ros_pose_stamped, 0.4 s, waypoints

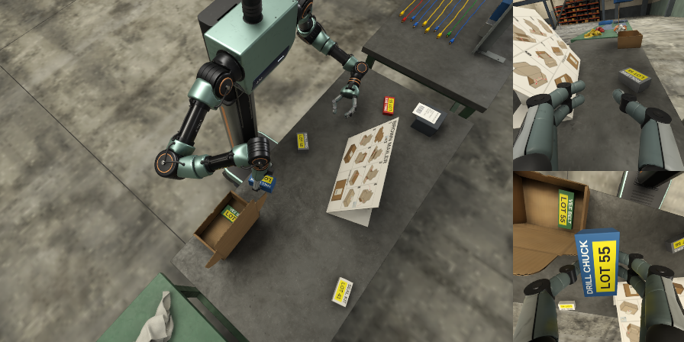R 353 -351 1097, 0 0 -100, -26 97 0, 44, tips 0 -30 145, 12 31 146, -12 31 146. L 392 214 927, 21 -94 -27, -97 -17 -15, 40, tips 0 29 146, 12 -27 147, -12 -28 147. Base. Camera 635 -642 2093, -30 28 -91, 78 63 -6
right_pose: {position: {x: 0.3534, y: -0.3508, z: 1.0969}, orientation: {x: -0.130, y: 0.991, z: 0.001, w: 0.000}}
right_gripper: {position: 0.0443}
right_thumb: {thumb_x: 0.0000, thumb_y: -0.0301, thumb_z: 0.1451}
right_index: {index_x: 0.0115, index_y: 0.0312, index_z: 0.1465}
right_middle: {middle_x: -0.0115, middle_y: 0.0313, middle_z: 0.1463}
left_pose: {position: {x: 0.3918, y: 0.2143, z: 0.9265}, orientation: {x: 0.579, y: -0.545, z: 0.501, w: 0.340}}
left_gripper: {position: 0.0395}
left_thumb: {thumb_x: 0.0000, thumb_y: 0.0290, thumb_z: 0.1456}
left_index: {index_x: 0.0115, index_y: -0.0271, index_z: 0.1466}
left_middle: {middle_x: -0.0115, middle_y: -0.0282, middle_z: 0.1467}
base: {forward: 0.0000, left: 0.0000, turn_left: 0.000}

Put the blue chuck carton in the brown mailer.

right_pose: {position: {x: 0.3544, y: -0.3506, z: 1.0980}, orientation: {x: -0.130, y: 0.992, z: 0.001, w: 0.000}}
right_gripper: {position: 0.0293}
right_thumb: {thumb_x: 0.0000, thumb_y: -0.0111, thumb_z: 0.1391}
right_index: {index_x: 0.0115, index_y: 0.0150, index_z: 0.1426}
right_middle: {middle_x: -0.0115, middle_y: 0.0146, middle_z: 0.1423}
left_pose: {position: {x: 0.3917, y: 0.2137, z: 0.9266}, orientation: {x: 0.579, y: -0.545, z: 0.502, w: 0.341}}
left_gripper: {position: 0.0393}
left_thumb: {thumb_x: 0.0000, thumb_y: 0.0291, thumb_z: 0.1455}
left_index: {index_x: 0.0115, index_y: -0.0271, index_z: 0.1465}
left_middle: {middle_x: -0.0115, middle_y: -0.0280, middle_z: 0.1467}
base: {forward: -0.0368, left: 0.0188, turn_left: -0.116}
